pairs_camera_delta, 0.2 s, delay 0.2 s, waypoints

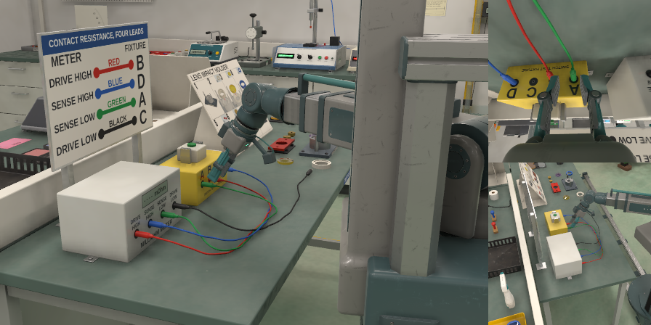R -65 25 1411, -46 76 46, -42 27 -87, 34. Base. Camera 530, 0 -95 -30

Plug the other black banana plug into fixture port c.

position x=+80 y=-33 z=+45 rotation rx=-0.2 ry=+27.3 rz=+8.6 grip=+2 | base forward=+0 left=+0 turn_left=+0.1
